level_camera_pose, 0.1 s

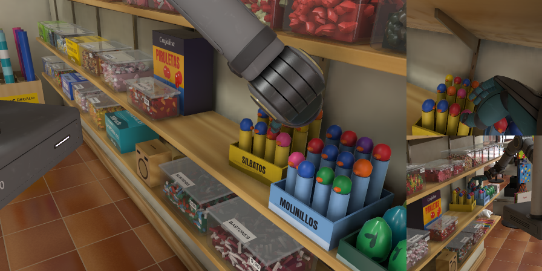R 140 216 546, -17 77 61, 84 -22 50, 28, tips 13 19 105, 18 60 106, 3 59 105. Camera 1025, 1 40 91, 100 -2 0
R535554387483577561584478550028t500500500i500500500m500500500

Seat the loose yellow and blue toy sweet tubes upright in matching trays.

R533553385484576563584477549030t500499500i499502499m500502500
